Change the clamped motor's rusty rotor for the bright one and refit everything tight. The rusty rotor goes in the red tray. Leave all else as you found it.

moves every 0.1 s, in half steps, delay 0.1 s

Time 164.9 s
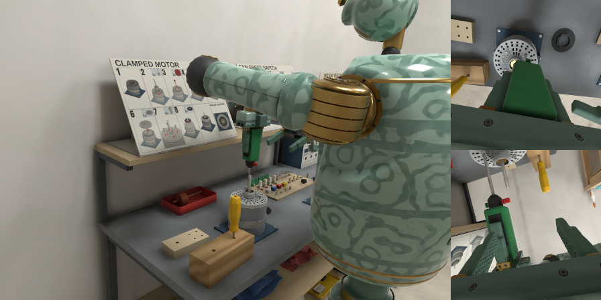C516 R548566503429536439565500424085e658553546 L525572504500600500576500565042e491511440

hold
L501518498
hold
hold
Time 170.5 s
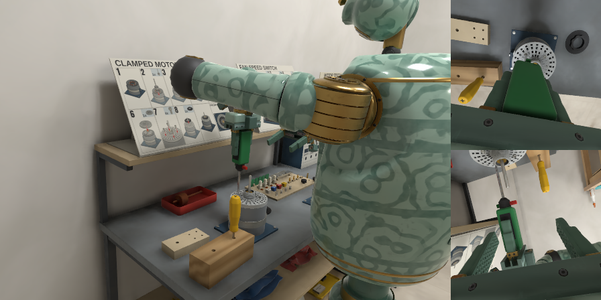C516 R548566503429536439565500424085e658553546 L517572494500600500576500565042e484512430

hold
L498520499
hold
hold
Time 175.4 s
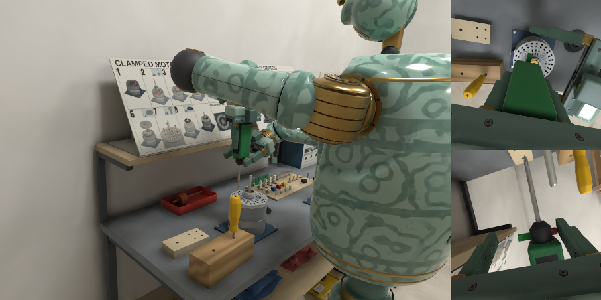C516 R512578496429536439565500424085e622568541 L517567494500600500576500565042e484508430

R545486504
R559476519
R564470536
R566468547
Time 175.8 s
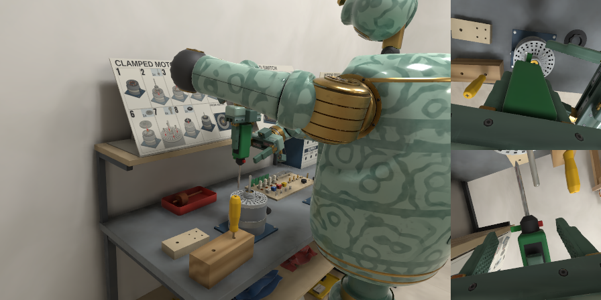C516 R521574499429536440565500424085e630566543 L517567494500600500576500565042e484508430

R568468548
R568466548
R563468544
R539480527
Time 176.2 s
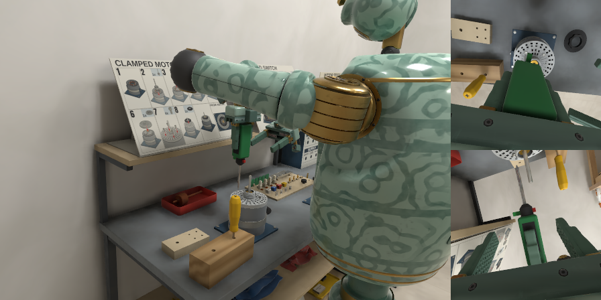C516 R535568509429536440565500424085e645559547 L517567494500600500576500565042e484508430

R514492509
hold
hold
R503516503511490498479 L492494474501498503500
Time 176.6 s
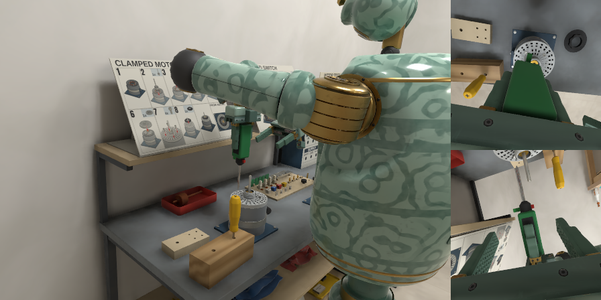C516 R538566512429536439565500424085e650556547 L516567494500600500576500565042e484508430

R504532508524482494500 L484488445501494504500e477490453
R503542510529476491500 L472478424500492506500e469482432
R502546511529476491500 L467472414500492506500
R503550514529476491500 L463480408501492504500
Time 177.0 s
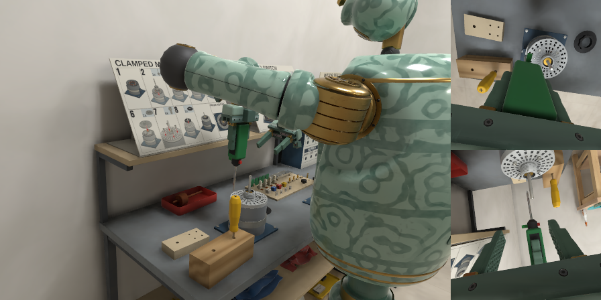C516 R539573513439549437575508434064e646556548 L512564483496600501573502568042e480506422

R503550514529476491500 L464494406499492502500
R503550514529476491500 L466514407497492501500
R503550516529478489500 L469532410498492499500
R504550518529478489500 L474544414498492499500
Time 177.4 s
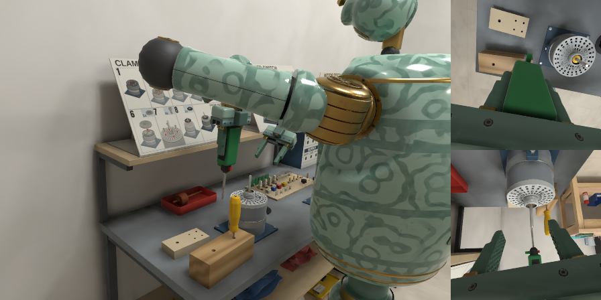C516 R539584517453565440586516451064e639556549 L505565464494600501569503572042e475505402

R504548518529476491500 L480548414499492497500
R504550518531476492500 L486546410499492497500
R504548518531476492500 L492540410499492496500
R504548518529476491500 L496528418498492493500
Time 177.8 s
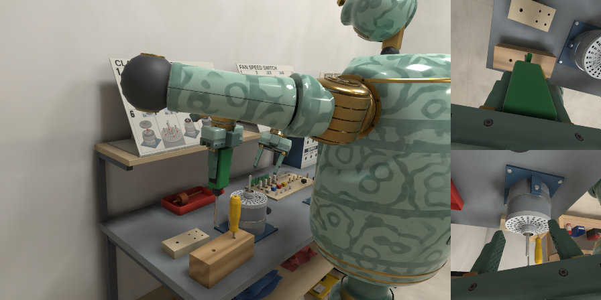C516 R540595521468579448594518470064e631556550 L501575446496600501565502576042e473512382

R503548520529476491500 L495516432498492493500
R503548520529478491500 L495504462
R503548520531478492500 L498500487
R501548520531476492500
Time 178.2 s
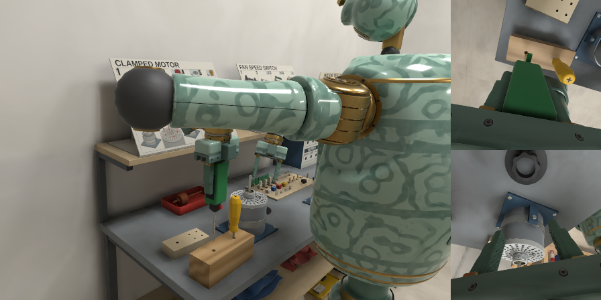C516 R540605525481590461598517490064e625556549 L500579434500600500562500579042e476516366

R503548520529476491500
R503548516529476491500
R503546516529478491500
R503546516531476492500
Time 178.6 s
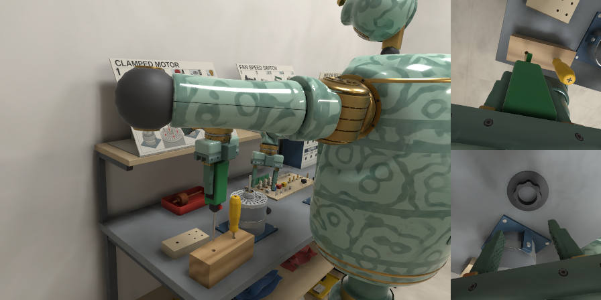C516 R541615529492597479599510511064e618558547 L500579434499600500562500579042e476516366

R503546514528476493500
R504550508524482494500
R504548506518488496500
R502532501510492497500
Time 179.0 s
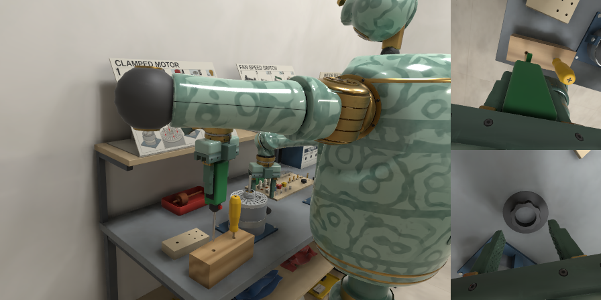C516 R541626532499600497597501526064e613561544 L500579434499600500562500579042e476516366

hold
hold
hold
R500518500 L502512501
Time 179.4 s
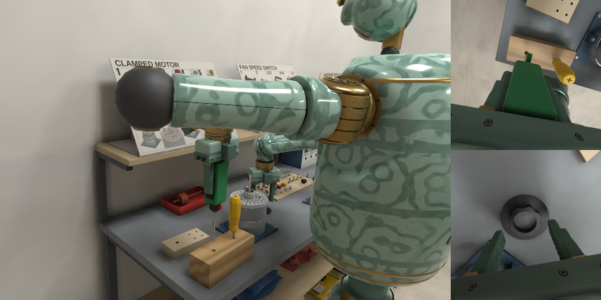C516 R541629532501600499596500529064e612563543 L500579434499600500562500579042e476516366

R499538502 L502524501
R502540501 L501528498
R502528501501500503500 L501524498
R501514498 L503522499
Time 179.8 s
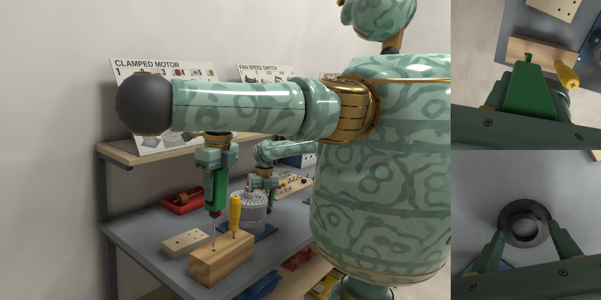C516 R541635532501600499596500529064e612565541 L500584434500600500562500579042e476519367

L503518499
R500500500 L502510501
L500502500
hold
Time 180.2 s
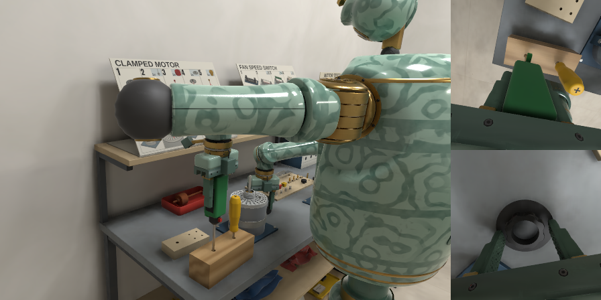C516 R541637532500600500596501529064e612566540 L500587434500600500562500579042e476521367

hold
R502498501500500500460 L501520498
R500498500500500500460 L501546498
R500500500500500500490 L501554498
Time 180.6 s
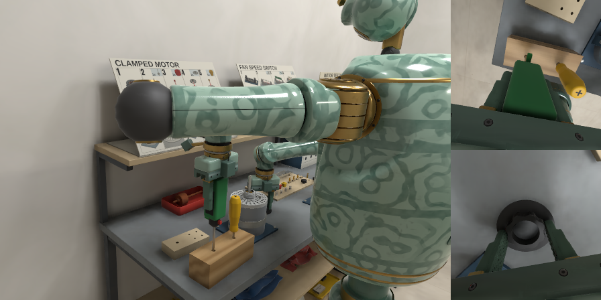C516 R541636532500600500596501529054e612566540 L500591434500600500562500579042e476522367

R501500498500500500490 L501546498
R503498499500500500490 L501534498500500500500
L503520499
L502508501
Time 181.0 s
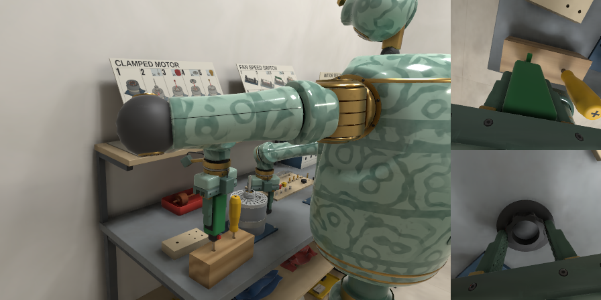C516 R541636532500600500596500529054e612566540 L500600434500600500562500579042e476527368

R500500500
hold
hold
R498474499499486504500 L501498498500500500522
R499446497497472508500
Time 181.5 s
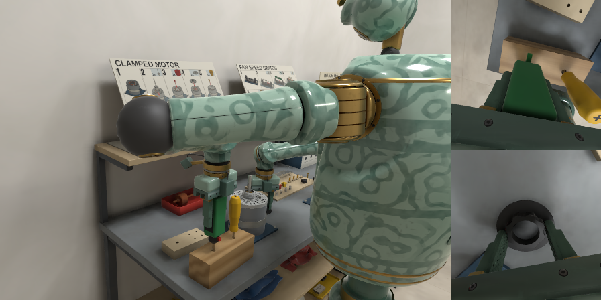C516 R541636532500600500596501529054e612566540 L500601434500600500562500579042e476527369

R498422489497466508500
R499412478498464506500
R498412471499462504500 L500500500
R496418464499462504500
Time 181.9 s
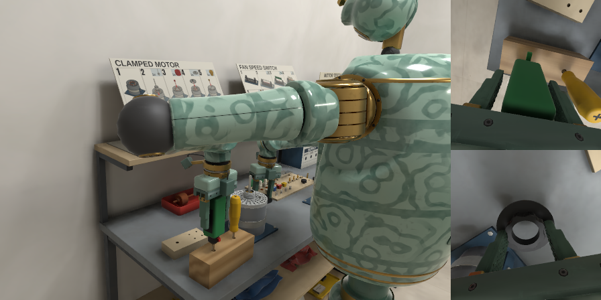C516 R541622530495600498587506550054e615560545 L500601434500600500562500579064e476527369

R495424460501460504500
R493430459501462503500
R491436461502462501500
R491440461502462501500
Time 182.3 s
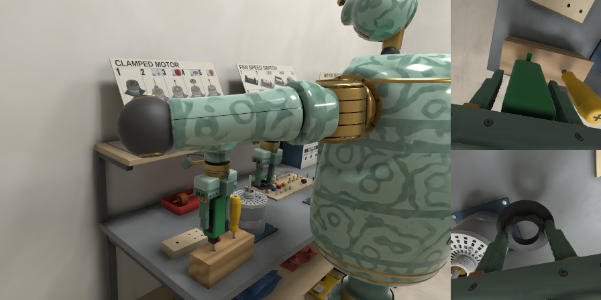C516 R540606522492600497569508572054e613554548 L500601434500600500562500579064e476527369

R489444460502462501500
R487448459502460501500
R486452461502460501500
R484454462502462501500
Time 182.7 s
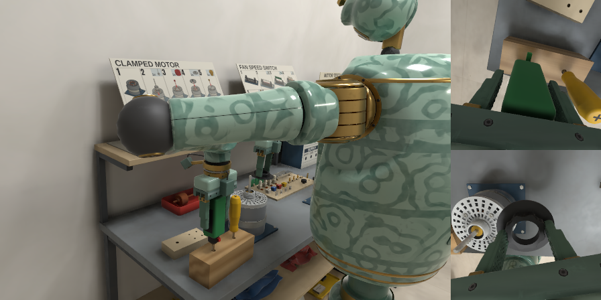C516 R537594514493600497546506588054e606548548 L500601434500600500562500579064e476527369

R482460462502462501500
R481464459503462499500
R477470458503462499500
R474476459503462499500
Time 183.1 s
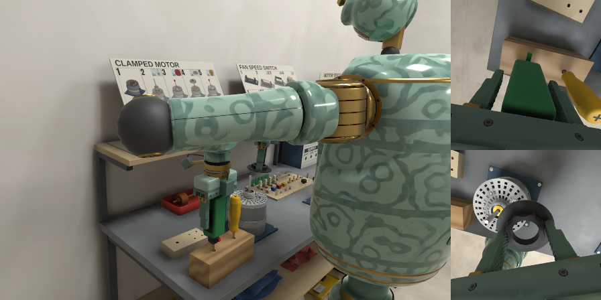C516 R534586506494600497519504598054e597543546 L500601434500600500562500579064e476527369

R474488459502462501500
R474496461502462501500
R478514467503462499500
R485528476503462499500e479534471
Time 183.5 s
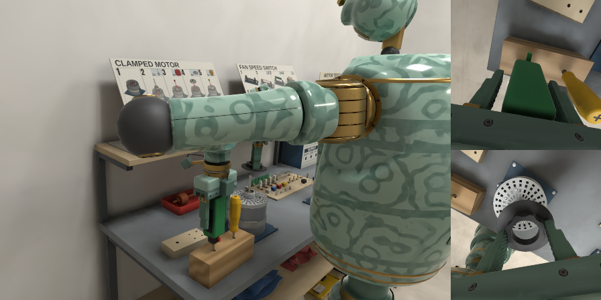C516 R528583497495600497491502600054e588542541 L500601434500600500562500579064e476527369

R493540489503462499500
R499544496503462499500
R502542501503462499500
R503538499503462499500
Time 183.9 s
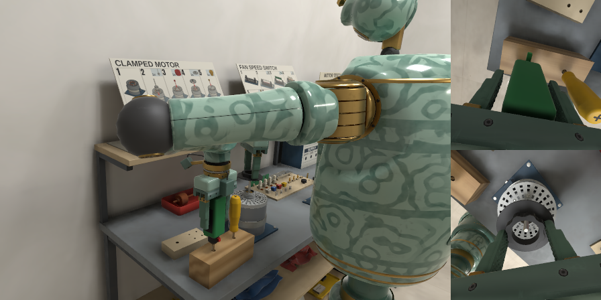C516 R526590494498600498464501593054e586549536 L500601434500600500562500579064e476527369

R503534499503462499500
R502528501503466497500
R502516501501478498500
hold
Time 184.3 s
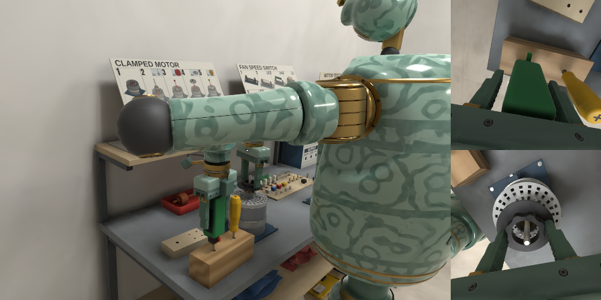C516 R526598494500600500440500580054e586555533 L500601434500600500562500579064e476527369

hold
hold
R499508502 L500464500
R499516504 L500426500
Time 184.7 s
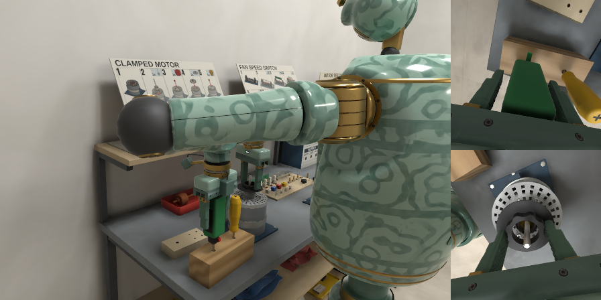C516 R526598494500600500437500578054e587556533 L500601434500600500562500579064e476527369

R501516504 L499404502
R502512501 L495402507
R500510500 L476418530
R500510500 L458436553
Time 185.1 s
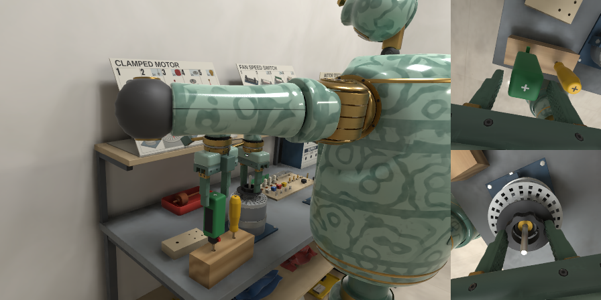C516 R526602495500600500437501578054e587558532 L499583435500600500562500579064e476519367

L448450566
L451460565
L468476542
hold
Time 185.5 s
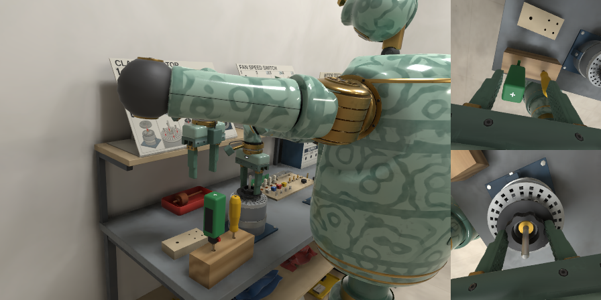C516 R526603494500600500437500578054e588559531 L490572447500600500562500579064e474513377

hold
hold
R499502502500544500500e500498500
R499502502501588498500
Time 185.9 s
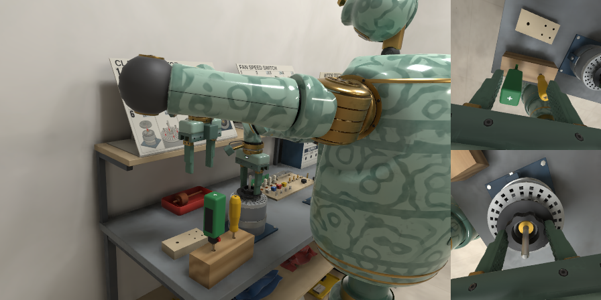C516 R526603494500600500437500578054e588559531 L488571449500600500562500579064e474513378

R499502502501610498500
R499502504501612498500
R499500504501610498500e497484509
R499500504501612498500
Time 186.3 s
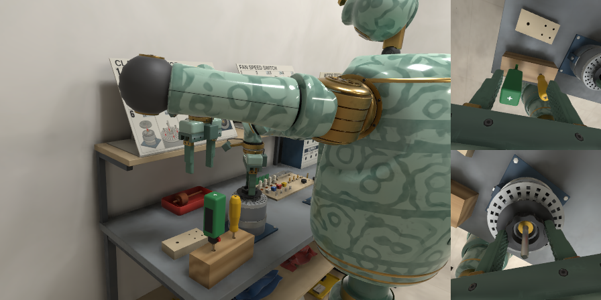C516 R526603494500600499502501600054e587556533 L488571449500600500562500579064e474513378

R498500506503612499500
R498500506503612499500
R498500506503610499500e497484508
R499500508503610499500
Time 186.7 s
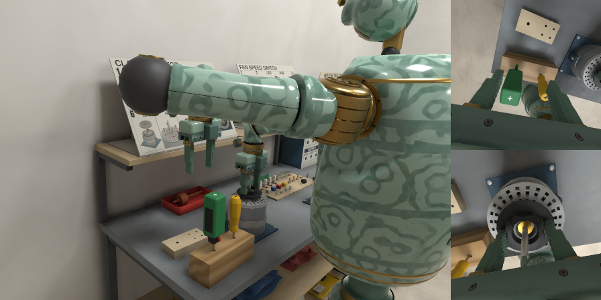C516 R526603494500600499573501568054e586552535 L488571449500600500562500579064e474513378

R499500508503610497500
R501500509501612496500
R501500509501612496500
R501498509501612496500
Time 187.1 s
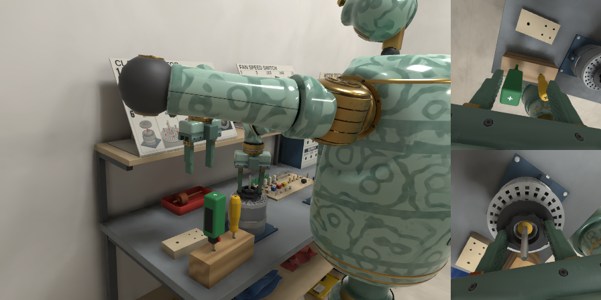C516 R526603494498600499600502495054e586548537 L488571448500600500562500579064e474513378

R503498510502610494500e493478502
R504498508502610494500e493480502
R504498508499610496500
R504498508499612496500
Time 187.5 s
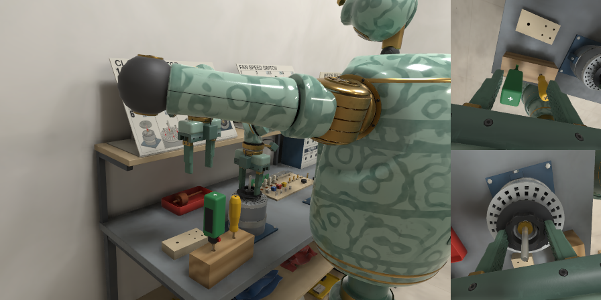C516 R525603494498600500566501425054e585544537 L488571448500600500562500579064e474513378

R504498506499612496500
R504498506499612496500
R504498506499612497500
R505498504499612497500e497480503
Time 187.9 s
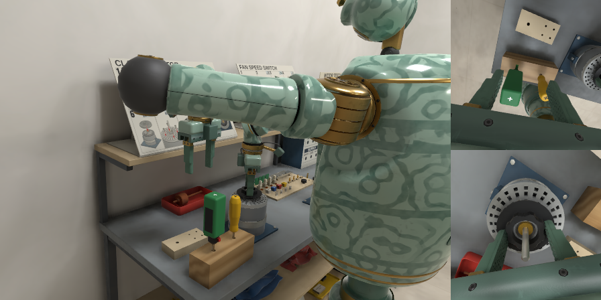C516 R525603494499600501492501400054e583539538 L488571449500600500562500579064e474513378

R505498504499612497500
R505496504499610497500
R504496501501612498500 L502498501
R504496501501604498500
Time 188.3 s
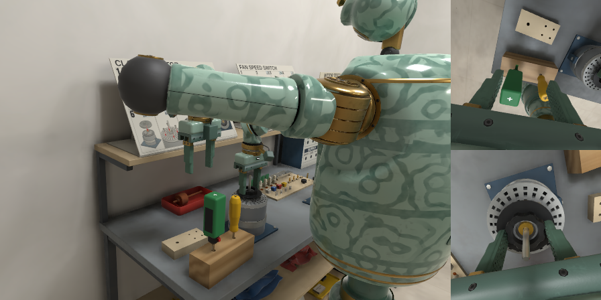C516 R525603495500600500423500436054e582535538 L488571449500600500562500579064e474513378

R504496501500566500500
R504496501500526500500
hold
hold
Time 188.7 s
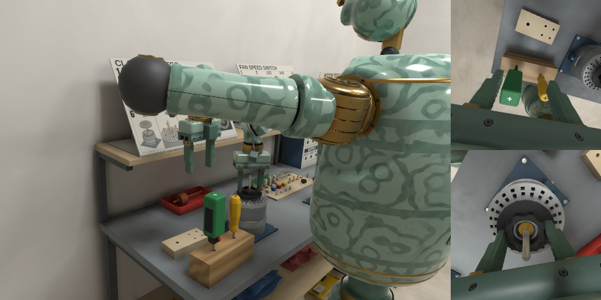C516 R526603495500600500402500481054e581531538 L488571449500600500562500579064e474513378

R502496501501500498510
hold
hold
hold
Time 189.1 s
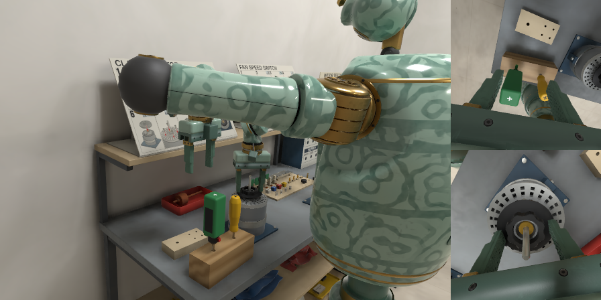C516 R526603495500600500402500481064e581531538 L488571449500600500562500579064e474513378

R500500500500492500500
R502500501500454500500e506516502
R503500499499416502500
R501498498499396502500
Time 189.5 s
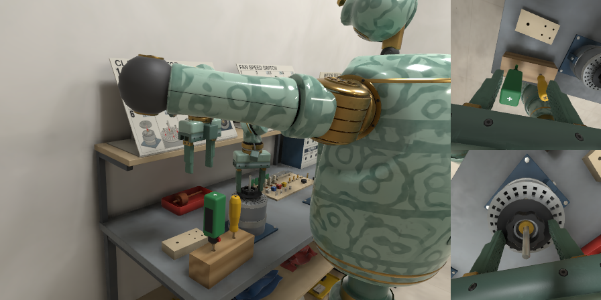C516 R526603495500600501405501468064e581532538 L488571449500600500562500579064e474513378

R500498500499390502500
R501500498500390500500
R501500498500390500500
R501500498500390500500e508526496
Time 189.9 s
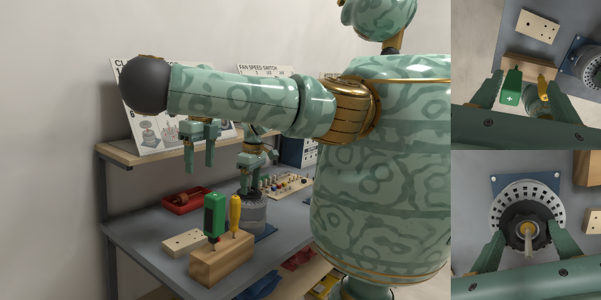C516 R526603495500600500455500411064e583537538 L488571449500600500562500579064e474513378

R502500501499390502500
R502500501499390502500
R501500498499392502500
R501500498499390502500
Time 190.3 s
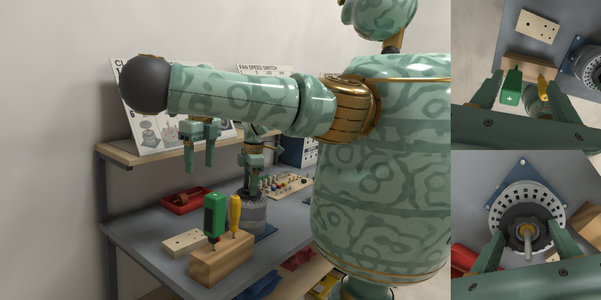C516 R526603495500600500532500405064e584542538 L488571449500600500562500579064e474513378

R501500498499390502500
R502500501502390501500e504524495
R500498500502390501500
R501500498499390502500
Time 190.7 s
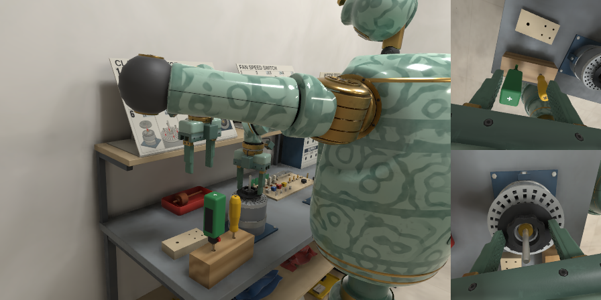C516 R526603495500600500590500457064e585546537 L488571449500600500562500579064e474513378

R501500498499390502500
R503500499499390502500
R501498498500392500500e503522491
R501500498500390500500
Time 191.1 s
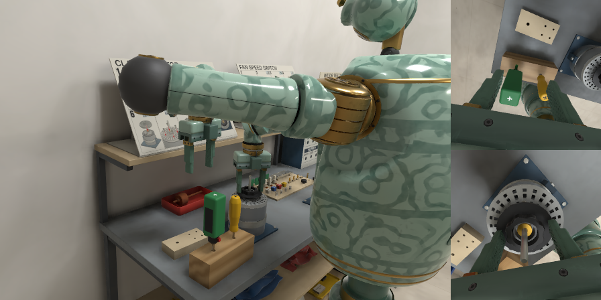C516 R526603494500600499594500535064e586550536 L488571449500600500562500579064e474513378

R501500498499392502500
R503500499499392502500
R502500501499390502500
R501500498499390502500
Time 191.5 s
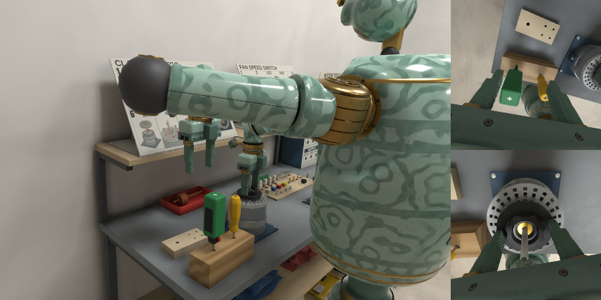C516 R526603494500600500541500591064e587554534 L488571449500600500562500579064e474513378

R500500500499390502500e505522487
R501500498500390500500
R502500501500398500500
R502500501499436502500
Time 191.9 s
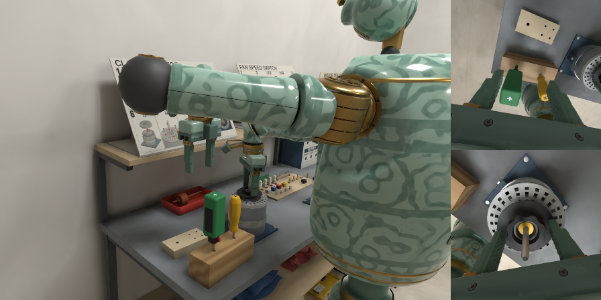C516 R526603494501600500461501592064e587558532 L488571449500600500562500579064e474513378

R500498500
hold
hold
R501500498500500500460
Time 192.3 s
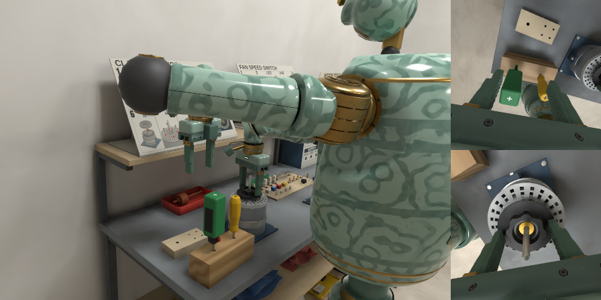C516 R526603494500600500437500578064e588559531 L488571449500600500562500579064e474513378

R501500498500500500460
R503500499500500500460
R503500499500500500490
R503500499500508500490
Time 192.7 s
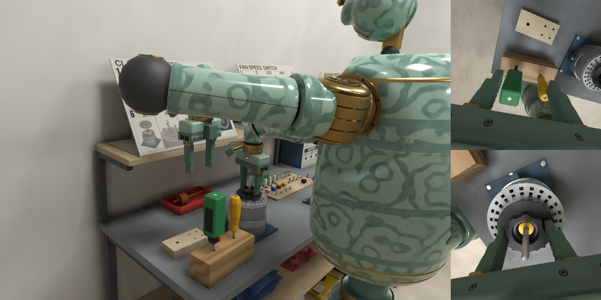C516 R526603494500600500437500578054e588559531 L488571449500600500562500579064e474513378

R501500498501544498490e497498501
R501500498501584498500
R501500498501606498500
R501500498501610498500
